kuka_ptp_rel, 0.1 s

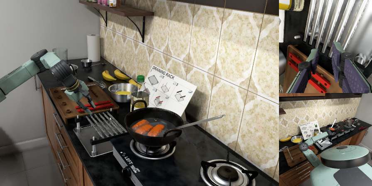R joints -23 113 74 109 94 103 -16, 688 -230 132, 50 13 -86, -80 -32 -51, 24. Torso joints 571. Base. Camera 364 -1334 699, 43 81 -39, 89 -46 4

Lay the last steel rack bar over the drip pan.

PTP_REL {A1 -3.64, A2 -0.80, A3 -0.78, A4 -0.41, A5 -0.94, A6 0.11, A7 -0.34}
